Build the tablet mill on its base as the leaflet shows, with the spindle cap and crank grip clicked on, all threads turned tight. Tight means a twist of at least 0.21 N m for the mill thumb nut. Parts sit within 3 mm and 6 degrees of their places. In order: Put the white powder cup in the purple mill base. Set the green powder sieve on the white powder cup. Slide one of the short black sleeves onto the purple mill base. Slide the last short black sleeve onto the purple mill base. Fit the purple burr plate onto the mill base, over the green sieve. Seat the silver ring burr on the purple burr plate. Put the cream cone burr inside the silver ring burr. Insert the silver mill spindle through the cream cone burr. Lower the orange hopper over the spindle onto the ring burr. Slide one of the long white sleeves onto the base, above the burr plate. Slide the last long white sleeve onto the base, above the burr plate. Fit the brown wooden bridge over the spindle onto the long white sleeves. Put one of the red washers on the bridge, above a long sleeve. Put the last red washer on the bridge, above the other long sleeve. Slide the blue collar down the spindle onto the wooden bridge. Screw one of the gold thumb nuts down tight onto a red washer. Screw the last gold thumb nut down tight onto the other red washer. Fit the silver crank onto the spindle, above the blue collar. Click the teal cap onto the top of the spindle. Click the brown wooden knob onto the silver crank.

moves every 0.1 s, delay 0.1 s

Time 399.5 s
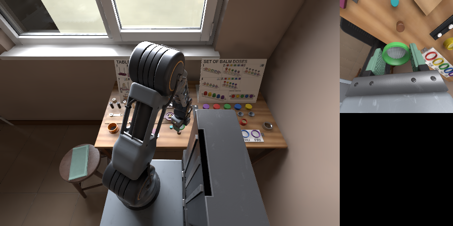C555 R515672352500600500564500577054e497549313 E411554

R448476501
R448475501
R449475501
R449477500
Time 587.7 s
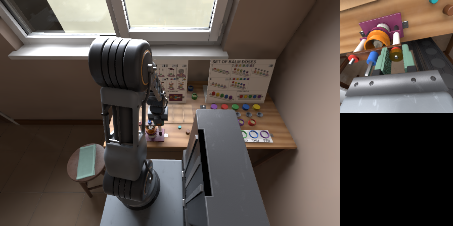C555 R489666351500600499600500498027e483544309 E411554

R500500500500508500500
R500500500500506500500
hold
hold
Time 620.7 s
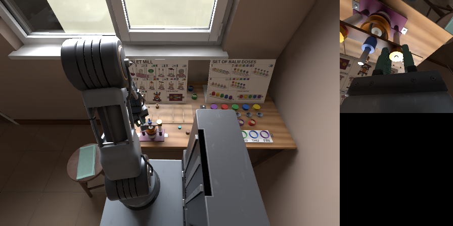C555 R464666351500600500416500446027e471543308 E411554

hold
R500500499
R501500499500500500500
hold
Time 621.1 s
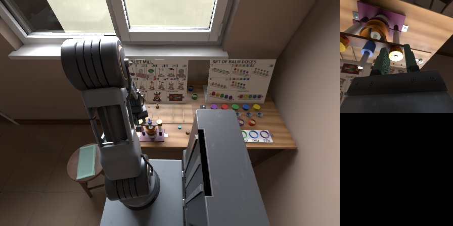C555 R463666351500600499410500457033e471543308 E411554

hold
hold
R499500500500478500500
R499500500500456500500
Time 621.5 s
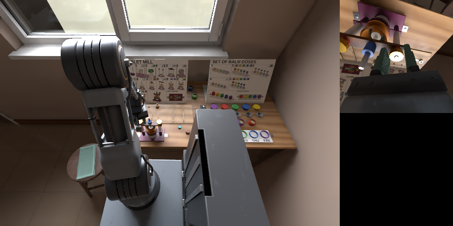C555 R464666351500600499410500457033e471543308 E411554

R500500500500447500500
R500500500500446500500
R500500500500446500500
R500500500500447500500
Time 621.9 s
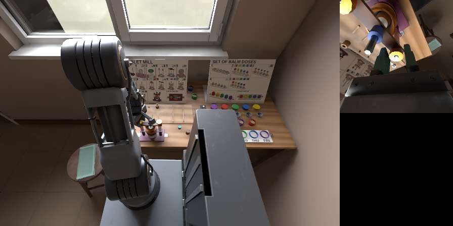C555 R463666351500600500468499405033e471543308 E411554

R500500500500447500500
R500499500500446500500
R500499500500446500500
R500500500500446500500
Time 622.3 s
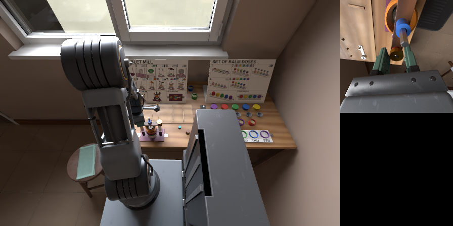C555 R463666351500600500545500411033e471543308 E411554

R500500500500446500500
R500500500500447500500
R500500500500447499500
R500500500500446499500
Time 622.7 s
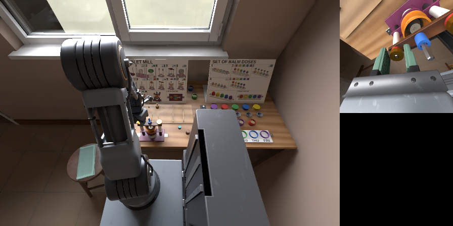C555 R463666351499600500595500469033e471543308 E411554

R500500500500446500500
R500500500500446500500
R500500500500447500500
R500500500500447500500
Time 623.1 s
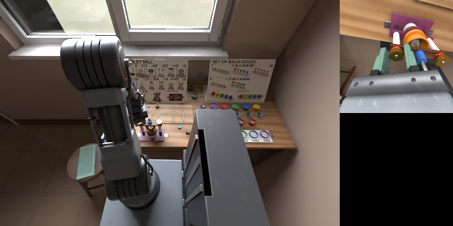C555 R463666351500600500589500546033e471543308 E411554

R500500500500446500500
R500500500500446500500
R500500500500446499500
R500500500500446499500
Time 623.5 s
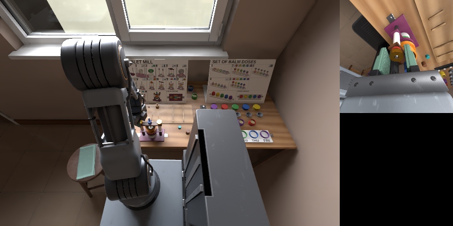C555 R463666351500600500530501595033e471543308 E411554

R500500500500446500500
R500500500500447500500
R500500500500447500500
R500500500500446500486
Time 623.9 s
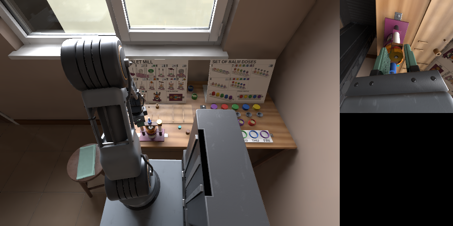C555 R463666351500600500453500588033e471543308 E411554

R500500500500446500500
R500500500500450500500
R500500500500469500500
R500500501500488500500
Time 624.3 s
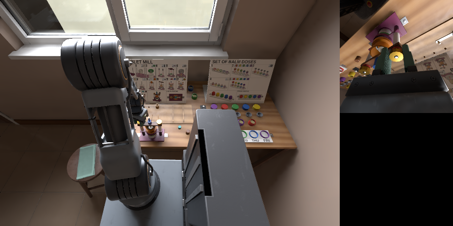C555 R463666351500600499406500534027e471543308 E411554

hold
hold
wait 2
R500500501500523500500
R500500501500545500500
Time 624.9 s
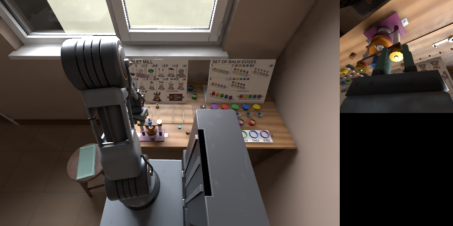C555 R463666351500600499404500529027e471543308 E411554

R500500501500554500500
R500500501500554500500
R500500500500554500500
R500500500500555500500
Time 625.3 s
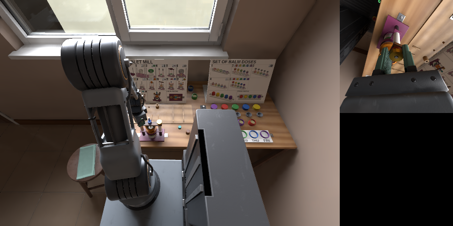C555 R463666351500600499446500584027e471543308 E411554

R500500500500555500500
R500500500500554500500
R500500500500553500500
R500500500500553500500
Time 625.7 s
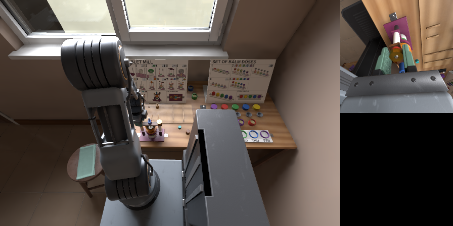C555 R463666351500600499523501597027e471544308 E411554

R500500500500554500500
R500500500500554500500
R500500500500554500500
R500500500500554500500
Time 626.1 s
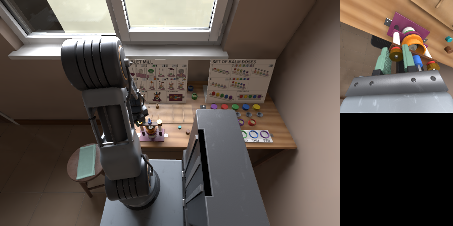C555 R463666351500600499585500553027e471544308 E411554

R500500500500553500500
R500500500500553500500
R500500500500554500500
R500500500500554500500
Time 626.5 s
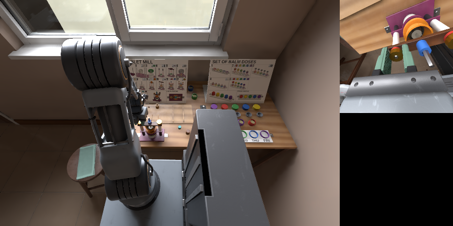C555 R463666351500600499599500487027e471544308 E411554

R500500500500554500500
R499500500500553500500
R499500500500553500500
R499500500500554500500
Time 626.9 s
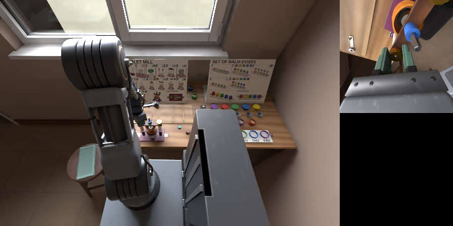C555 R463666351500600499552499415027e471544308 E411554

R499500500500554500500
R500500500501552500500
R500500500500539500500
R500500500500500500490
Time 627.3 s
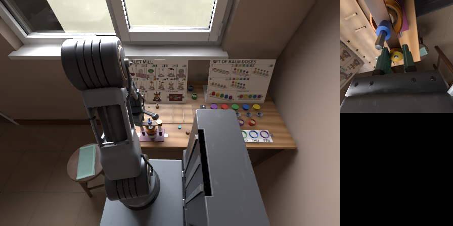C555 R463666351500600499478499403027e471544308 E411554

hold
hold
hold
hold
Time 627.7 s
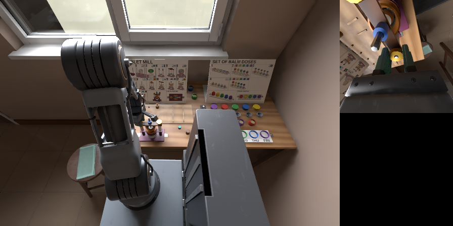C555 R463666351500600499477499403027e471544308 E411554

R500500500500501500500
R500500500500508500500
R500500500500517500500
R500500500500522500500
R500500500500521500500
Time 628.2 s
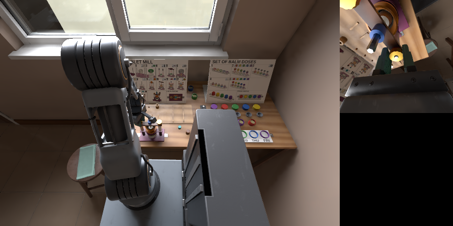C555 R463666351500600499467499406026e471544308 E411554

R500500500500514500500
hold
hold
R500500500500501500510
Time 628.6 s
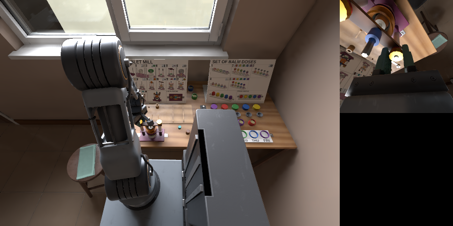C555 R463666351500600499449499414027e471544308 E411554

hold
hold
hold
R500498500500500500503
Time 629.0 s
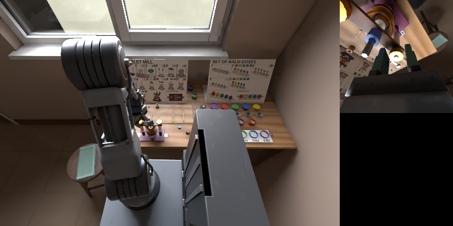C555 R463666351500600499448499414037e471544308 E411554

R500489500
R498479501500499500500
R493476505500494500500
R487480510500488500500
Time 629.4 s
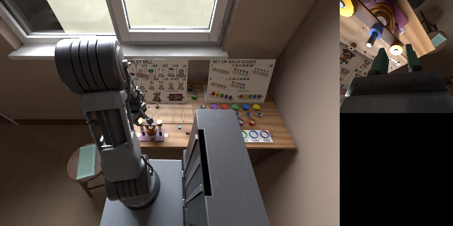C555 R463660351500600500450499414040e472542304 E411554

R479493517500481500500
R473505523500476500500
R469516525500472500500
R468522526500471500500
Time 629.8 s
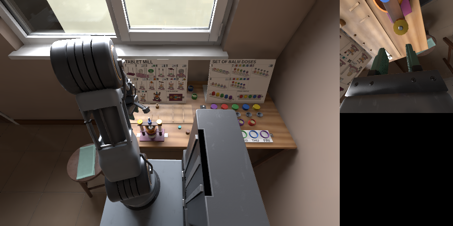C555 R455658357500600499472499404040e469543306 E411554

R468525525500471500500
R468526526500471500500
R468527526501471501500
R468527526501471501500
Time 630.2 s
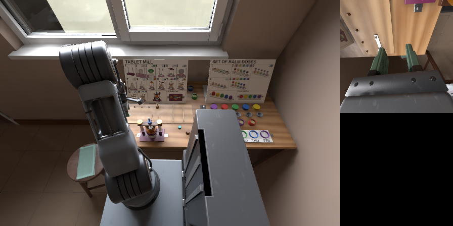C555 R439669369500600499520499402040e460552318 E411554

R469526526500471500500
R469526526500472500500
R469528525500473501500
R472529523501474501500
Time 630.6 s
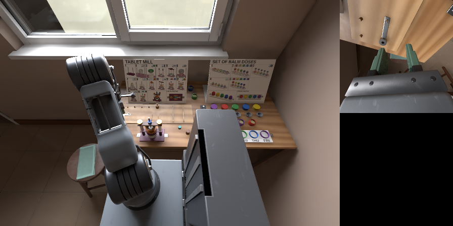C555 R425681380500600499558499419040e451565329 E411554

R480525517501481500500
R488519510501489500500
R494511504500495501500
hold
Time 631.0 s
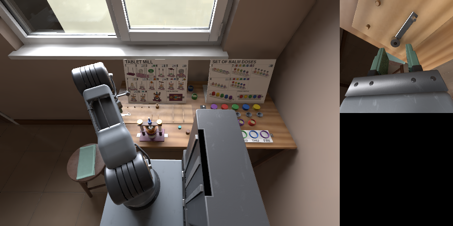C555 R418690385500600499576499434040e445578334 E411554

hold
R501499500501500500500
hold
hold
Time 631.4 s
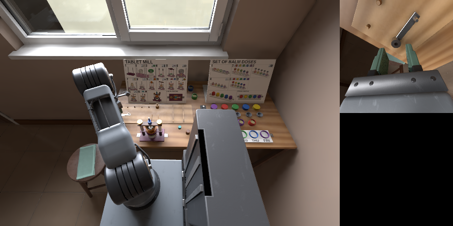C555 R418691385500600500577500436040e445579335 E411554

R500510500
R500520501
R500524501
R500520500
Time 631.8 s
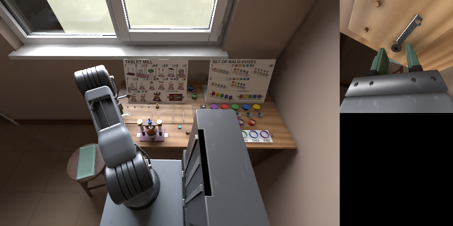C555 R417695386500600500577500436040e444581336 E411554

R500512499
hold
R500500500
R500499500500500500476
hold
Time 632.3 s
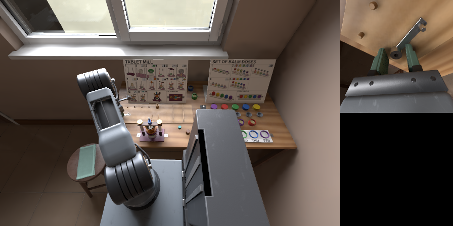C555 R417700386500600500577500436040e443586337 E411554

hold
hold
hold
hold
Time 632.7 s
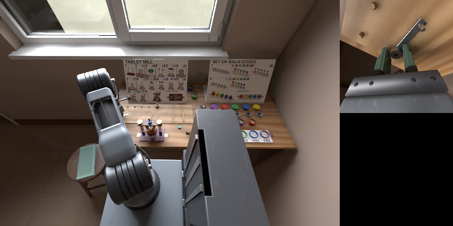C555 R417700386500600500577500436024e443585337 E411554

hold
hold
hold
R500500500500500500490
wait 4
R501487500
R503472499
R508457495
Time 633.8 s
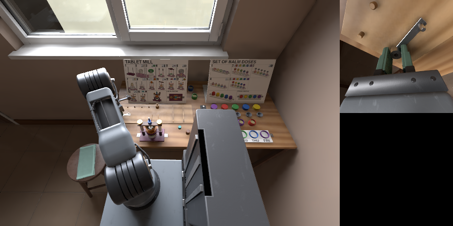C555 R418700385500600500577500436023e444584337 E411554

R515451490500501500500
R523452485
R531457480
R537464477499501499500
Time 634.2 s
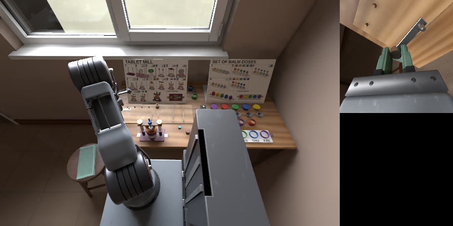C555 R422682383499600500576501435023e450567330 E411554

R541468474
R542471473499501499500
R543471473500502500500
R543471473
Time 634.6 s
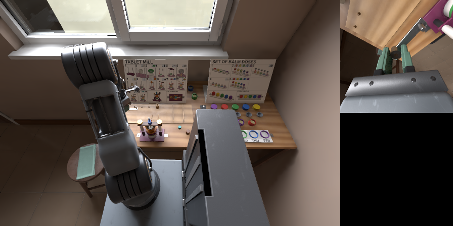C555 R440665372500600500575500434023e460552319 E411554

R543471473499501499500
R543472473499501499500
R542473473
R542478473500502499500
